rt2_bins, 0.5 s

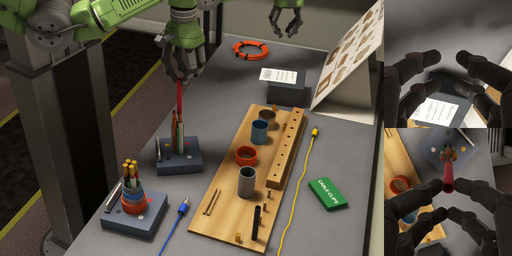R 330 15 1055, 0 0 -100, -100 9 0, 9, tips 18 -12 147, 18 13 146, -18 5 146, -18 -8 146. L 354 575 957, 0 -1 -100, 82 58 0, 15, tips 18 16 147, 18 -15 147, -18 -15 147, -18 15 147. Base. Camera 871 -772 1626, -44 66 -61, 83 55 0

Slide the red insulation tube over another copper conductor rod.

0 128 128 85 128 128 128 255 128 128 128 128 129 128 128 128 128 128 128 128 128 128 128 128 128 128 224 128 128 128 128 128 128 128 128 128 128 128 128 128 128 128
